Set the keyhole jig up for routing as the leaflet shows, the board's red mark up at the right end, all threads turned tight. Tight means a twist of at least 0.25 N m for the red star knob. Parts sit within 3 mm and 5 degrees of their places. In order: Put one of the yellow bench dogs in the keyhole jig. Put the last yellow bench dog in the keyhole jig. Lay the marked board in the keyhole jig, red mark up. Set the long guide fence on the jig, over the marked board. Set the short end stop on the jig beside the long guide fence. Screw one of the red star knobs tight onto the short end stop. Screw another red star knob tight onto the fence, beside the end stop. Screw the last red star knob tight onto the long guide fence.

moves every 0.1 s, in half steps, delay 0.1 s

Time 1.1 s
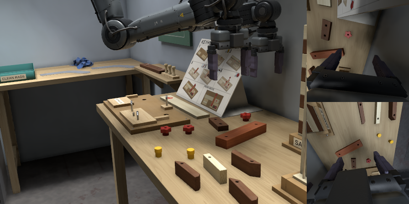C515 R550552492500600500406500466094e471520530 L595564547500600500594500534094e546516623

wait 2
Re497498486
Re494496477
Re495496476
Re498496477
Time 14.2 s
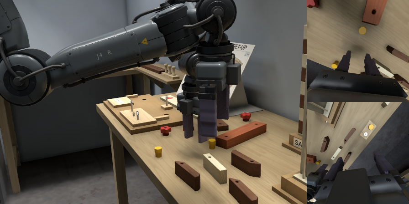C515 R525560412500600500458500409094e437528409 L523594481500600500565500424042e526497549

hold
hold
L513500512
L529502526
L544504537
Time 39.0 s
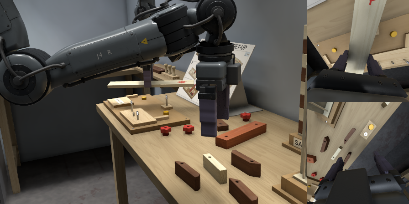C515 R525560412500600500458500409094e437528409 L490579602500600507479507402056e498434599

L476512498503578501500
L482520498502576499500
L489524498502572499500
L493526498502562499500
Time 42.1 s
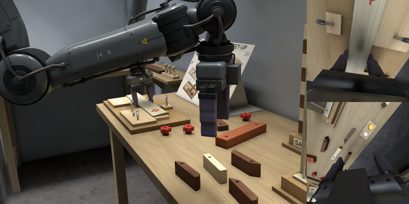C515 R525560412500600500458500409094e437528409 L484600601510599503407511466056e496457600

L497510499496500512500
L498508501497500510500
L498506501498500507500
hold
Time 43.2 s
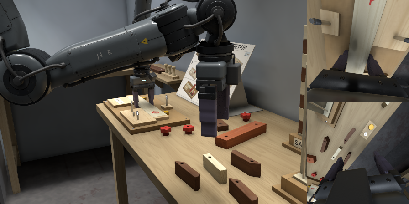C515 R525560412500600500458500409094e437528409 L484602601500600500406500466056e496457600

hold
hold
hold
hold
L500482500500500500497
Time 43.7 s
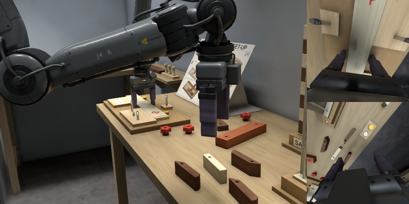C515 R525560412500600500458500409094e437528409 L484602601500600500406500466070e496457600

L501460497
L509438490500494500500
L521426477500488500500
L536432459500478500500
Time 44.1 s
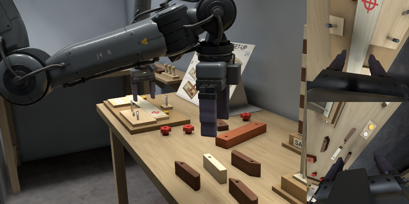C515 R525560412500600500458500409094e437528409 L485592599500600500407500463067e498449600

L551448441500466500500
L565466423500456500500
L578478410500448500500
L584488403500442500500
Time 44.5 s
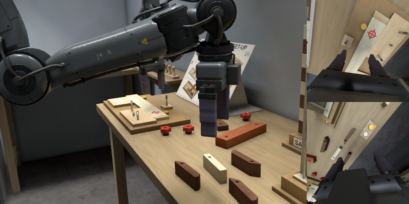C515 R525560412500600500458500409094e437528409 L497581585500600500421500439067e499437598

L586494398500440500500
L586496398500440500500
L588494397500440500500
L589494399500440500500
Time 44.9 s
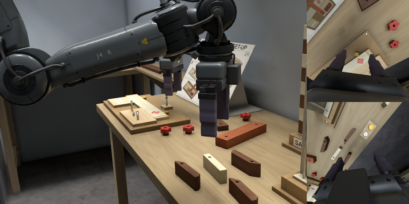C515 R525560412500600500458500409094e437528409 L516580563500600500456500410067e500443599

L587496400500440500500
L584496399500438500500
L586494398500438500500
L586494398500440500500
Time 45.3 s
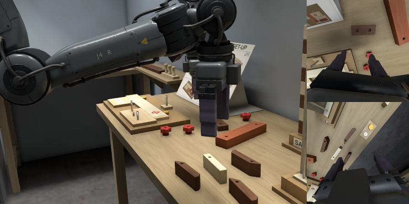C515 R525560412500600500458500409094e437528409 L535578540501600500501500400067e505463595

L586498398500440500500e553590423
L580506405501444502500
L575514413500450500500
L559532429502460499500
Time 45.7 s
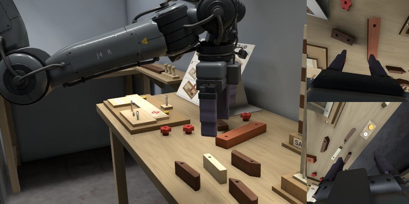C515 R525560412500600500458500409094e437528409 L554579518500600499543500410067e515482579

L545546447502470499500
L528556466500482500500
L515556484500490500500
L507542495
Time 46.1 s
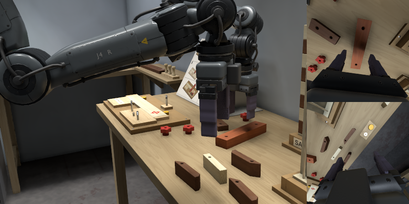C515 R525560412500600500458500409094e437528409 L563589508499600500560500420067e521493563

L502524499
L500510500
L500504500
hold
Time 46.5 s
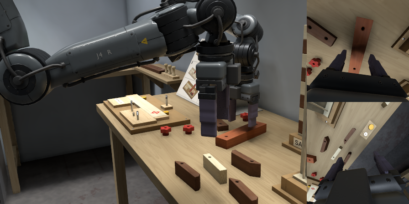C515 R525560412500600500458500409094e437528409 L563594507500600500561500421067e521496560

hold
hold
L501512502
L501526502
L500538500
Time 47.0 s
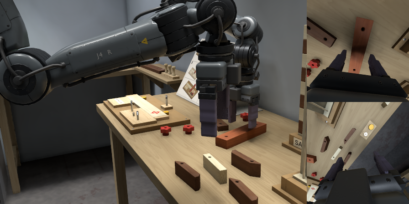C515 R525560412500600500458500409094e437528409 L563596508500600500561500421067e521496560

L500540500
L502532499
L502520499499500498460
L500510500499502498460
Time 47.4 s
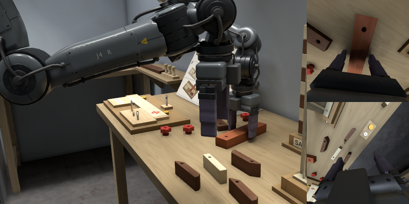C515 R525560412500600500458500409094e437528409 L564603508500600500561500421067e520499557

L498506501500502500460
L500504500500500500500
L501500497500500500460
L500500500500500500460
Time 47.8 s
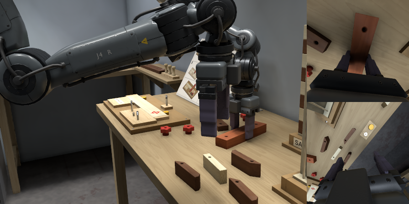C515 R525560412500600500458500409094e437528409 L563604508500600500560500420045e520500557

L500500500500500500490
L500500500500500500490
L500500500500500500490
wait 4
L499480503
L492458507
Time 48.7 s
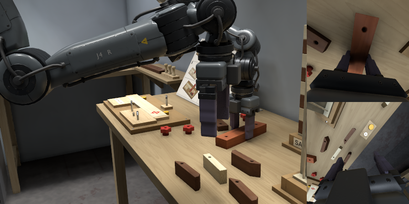C515 R525560412500600500458500409094e437528409 L563604508500600500560500420045e520500557

L476446528
L453446551500504500500
L428456576500508500500
L414466589501510502500
